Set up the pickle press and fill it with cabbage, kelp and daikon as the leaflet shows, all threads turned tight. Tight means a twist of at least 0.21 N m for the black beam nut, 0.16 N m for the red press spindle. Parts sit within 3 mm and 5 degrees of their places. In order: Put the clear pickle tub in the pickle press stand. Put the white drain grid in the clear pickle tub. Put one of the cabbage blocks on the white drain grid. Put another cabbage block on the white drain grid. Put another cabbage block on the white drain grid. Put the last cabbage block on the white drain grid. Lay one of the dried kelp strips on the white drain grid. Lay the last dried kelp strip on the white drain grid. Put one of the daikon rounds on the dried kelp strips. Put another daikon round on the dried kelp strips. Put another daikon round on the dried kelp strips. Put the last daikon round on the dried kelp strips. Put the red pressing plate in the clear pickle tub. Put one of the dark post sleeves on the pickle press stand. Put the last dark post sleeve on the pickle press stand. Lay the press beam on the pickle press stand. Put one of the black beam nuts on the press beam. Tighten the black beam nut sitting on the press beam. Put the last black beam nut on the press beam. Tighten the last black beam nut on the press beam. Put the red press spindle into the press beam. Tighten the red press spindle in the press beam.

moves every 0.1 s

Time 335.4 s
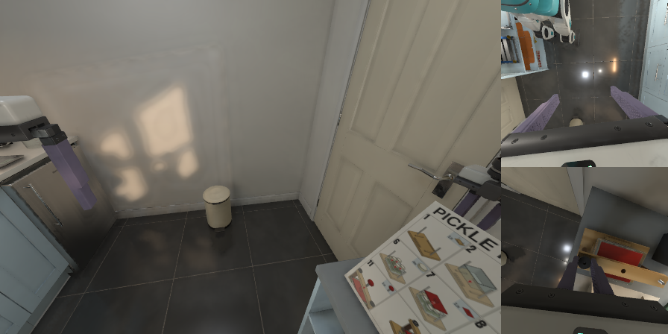C531 R642597326500600500524500403030e627542254 L412551302500600500403500475128e369513247

R500501500500552500500
R500501500500552500500e500498499 Le501500500
R500501500500552500500
R500501500500552500500
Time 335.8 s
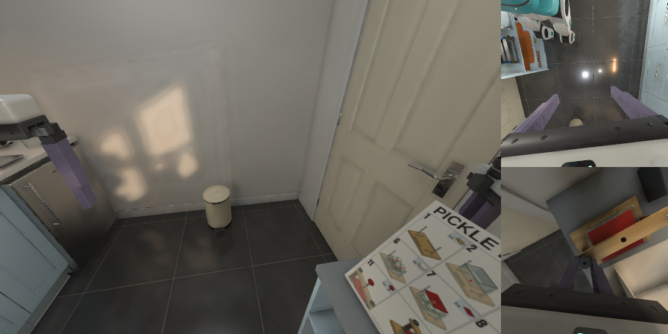C531 R642596326500600500447500415030e627541254 L412551302500600500403500475128e370512247

R500501500500552500500
R500501500500553500500
R500501500500549500500
R500501500500530500500
